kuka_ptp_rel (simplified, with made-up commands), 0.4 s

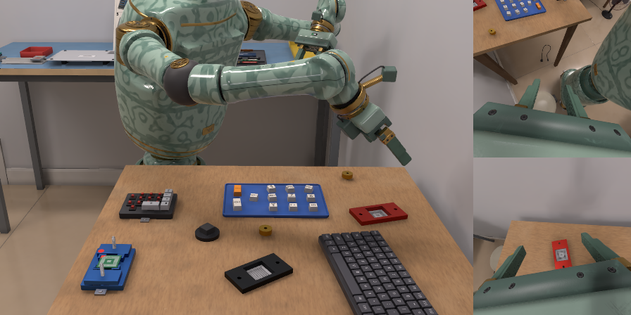R joints 101 33 -68 52 -103 78 -59, 772 -228 153, 41 52 -74, 78 -63 -1, 110. L joints 76 62 -41 134 -96 94 -56, 399 147 177, -7 -65 -76, -99 10 0, 47. Torso joints 159. Base. Camera 1041 -1162 531, -51 76 -40, 83 55 0

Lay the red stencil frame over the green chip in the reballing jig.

R: PTP_REL {A1 0.80, A2 -0.23, A3 -2.11, A4 -0.92, A5 0.50, A6 -1.15, A7 0.54}
L: PTP_REL {A1 0.06, A2 -0.04, A3 0.00, A4 0.00, A5 -0.01, A6 0.04, A7 0.04}
